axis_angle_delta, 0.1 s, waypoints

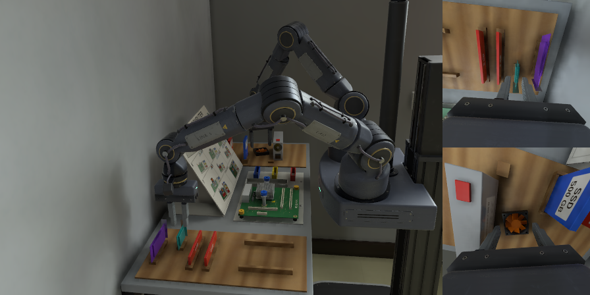R 412 -404 44, 0 0 -100, 95 33 0, 69. L 578 344 84, 0 0 -100, 100 -2 0, 24. Base. Camera 257 1326 679, 18 -92 -35, -98 -17 -5

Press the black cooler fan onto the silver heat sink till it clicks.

right position: -0.1 0.0 -2.4; rotation: 0.52 -0.33 -0.79 0.7
left position: 0.0 0.1 0.0
base: 0.0 0.0 0.0
